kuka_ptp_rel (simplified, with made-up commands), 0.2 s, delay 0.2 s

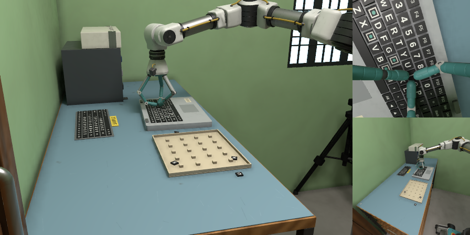R joints 116 61 -123 83 101 -77 68, 614 -521 8, 0 0 -100, 63 -78 0, 9, tips 0 -11 168, 10 6 168, -9 6 168. Torso joints 283. Base. Camera 796 733 415, -19 -93 -33, -98 20 0

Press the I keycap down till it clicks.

PTP_REL {A1 -0.83, A2 -0.09, A3 0.04, A4 -0.37, A5 -0.10, A6 0.66, A7 -0.23}
GRIP(0.0)
SET_thumb({thumb_x 0.0, thumb_y 0.6, thumb_z 0.0})
SET_index({index_x -0.1, index_y 0.3, index_z 0.1})
SET_middle({middle_x -0.5, middle_y 0.0, middle_z 0.0})
